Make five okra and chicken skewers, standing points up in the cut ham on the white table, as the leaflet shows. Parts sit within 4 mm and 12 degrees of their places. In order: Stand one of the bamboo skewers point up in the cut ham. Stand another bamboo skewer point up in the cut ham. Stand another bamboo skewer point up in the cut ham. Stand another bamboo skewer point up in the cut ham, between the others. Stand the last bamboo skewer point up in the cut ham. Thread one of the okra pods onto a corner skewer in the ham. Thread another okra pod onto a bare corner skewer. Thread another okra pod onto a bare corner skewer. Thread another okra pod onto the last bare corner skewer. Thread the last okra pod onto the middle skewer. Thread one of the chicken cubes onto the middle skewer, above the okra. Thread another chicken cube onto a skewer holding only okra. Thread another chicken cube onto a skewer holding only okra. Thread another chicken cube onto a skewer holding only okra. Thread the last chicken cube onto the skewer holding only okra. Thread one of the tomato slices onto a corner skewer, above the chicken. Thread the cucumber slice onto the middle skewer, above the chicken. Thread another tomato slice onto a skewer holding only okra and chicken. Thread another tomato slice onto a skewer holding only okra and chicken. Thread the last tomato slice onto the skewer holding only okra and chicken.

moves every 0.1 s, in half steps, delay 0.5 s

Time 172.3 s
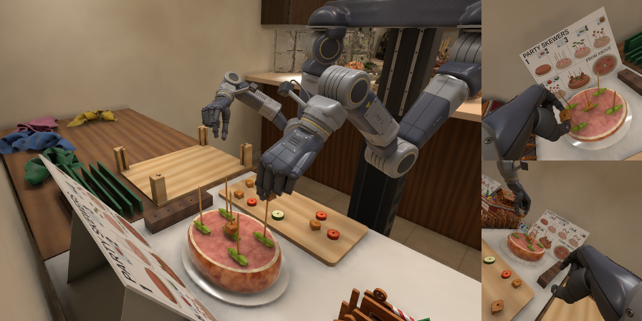C526 R484576460503587451460456420021t515522625i515572625m507543574r490540566l478539559e552585497 L516573368485598516573500569010t515472624i516437626m507456566r490458559l479459553e595569410

L501558503
L502544501
L502526501
L502510501
hold
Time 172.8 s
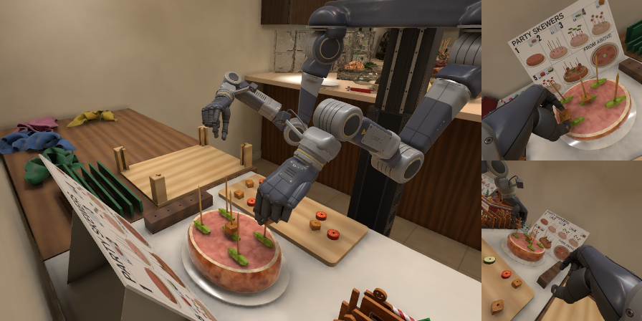C526 R484576460503587451460456420021t515522625i515572625m507543574r490540566l478539559e552585497 L515589368485598516573500569010t515472624i516437626m507456566r490458559l479459553e601574412

L504498500
hold
Lt500497499i500503499
Lt499500500i500501500
Lt500502500i500498500
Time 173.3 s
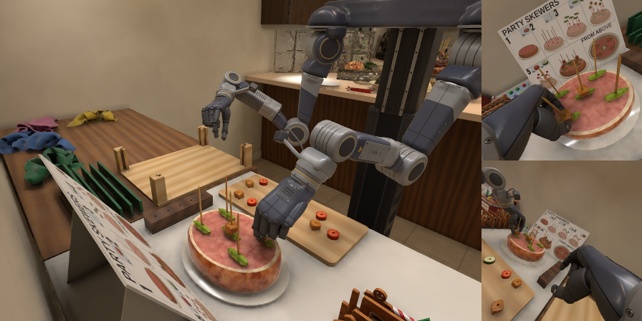C526 R484576460503587451460456420021t515522625i515572625m507543574r490540566l478539559e552585497 L515597368485598516573500569010t516472624i516437626m507456566r490458559l479459553e605577414

Lt500503500i500497500
Lt501504500i500496500
Lt500504500i500494500m500500502r500500502l500500501
Lt500501500i500496500r500500503l500502503
Lt499500500m499500506r500500504
Ll501501503
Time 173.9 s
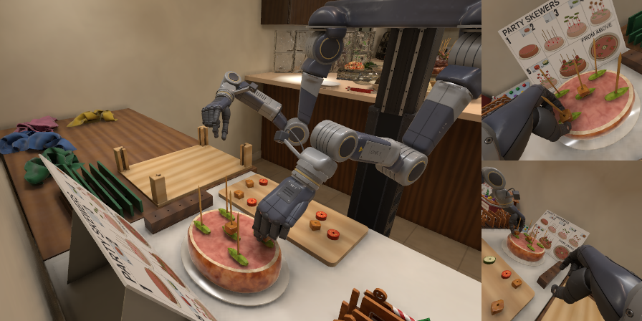C526 R484576460503587451460456420021t515522625i515572625m507543574r490540566l478539559e552585497 L515597368485598516573500569013t515474624i516436626m507456566r490458559l479459553e605577414

Lm500500502l501501502
Lm500500502r500500502l500500502
Lm500500502l500500502
hold
L508488495t500501500i499499500r500501501
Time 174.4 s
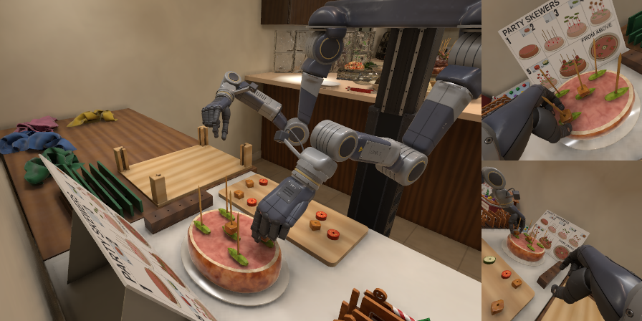C526 R484576460503587451460456420021t515522625i515572625m507543574r490540566l478539559e552585497 L515597368485598516573500569019t515477624i516430626m506457572r490459563l479461556e605577414

L519470484
L537462488502504501500r500501501
L557466509504514501500t500501500
L571484533504524501500
R504498501 L574506558503532503500
L574524571505534504500
L572534574506534502500
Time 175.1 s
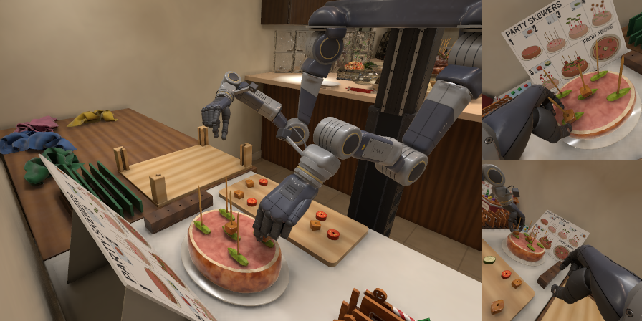C526 R484576460503587451460456420021t515522625i515572625m507543574r490540566l478539559e552585497 L517594367485598516573500569019t515477624i515429626m506457574r490459565l479461559e605577413

L569538571506534500500
L566542568506534500500
L556542555506528502500
L541534539506520502500
L526522523504514500500
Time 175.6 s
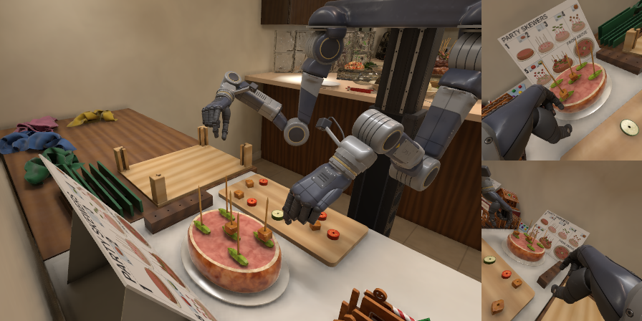C526 R484576460503587451460456420021t515522625i515572625m507543574r490540566l478539559e552585497 L535592378486597522586501550020t515478624i515429626m506457574r490460566l479461559e619583417

hold
hold
hold
hold
L499514508
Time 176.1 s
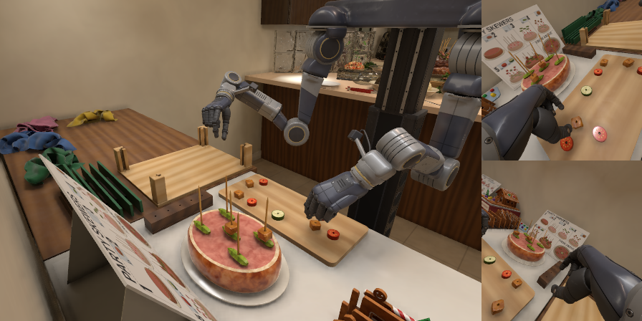C526 R484576460503587451460456420021t515522625i515572625m507543574r490540566l478539559e552585497 L552604394492595530597500524020t515478624i515429626m506457574r490460566l479461559e638587425

L495528513
L496532511
L497530507
L500528504
L501524503
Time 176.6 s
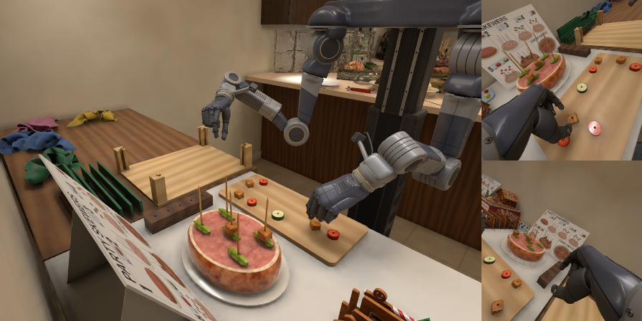C526 R484576460503587451460456420021t515522625i515572625m507543574r490540566l478539559e552585497 L552604395493595530597500523020t515478624i515429626m506457574r490460566l479461559e638587425

L502514501
hold
hold
Lt500496500i500506499
Lt500495500i500507499
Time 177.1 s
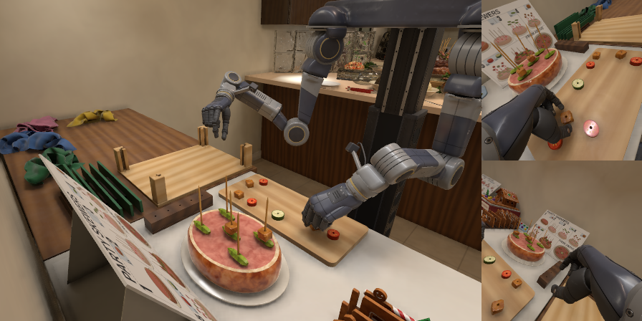C526 R484576460503587451460456420021t515522625i515572625m507543574r490540566l478539559e552585497 L551612397494595530597499522020t515478624i515429626m506457574r490460566l479461559e641587426

Lt500495500
Lt500496500i500504500
Lt500496500i500504500
Lt500498500
Lt500497499
Lt500495498i501505498m500500497r500500497l500499498
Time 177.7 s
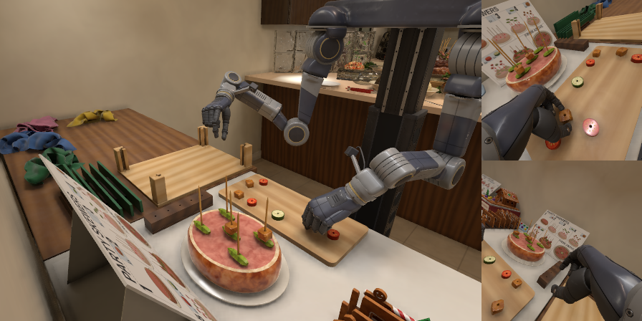C526 R484576460503587451460456420021t515522625i515572625m507543574r490540566l478539559e552585497 L551614397493595530597500523015t515475624i515433625m506457574r490460566l479461559e642587426

Ll501500497
Lt500493499i501506499m500500497r500500497l501500497
Lm500500497r500500497l500500498
Lm500500497l500499498
Lt501494499m500500497r499499498
L502496501
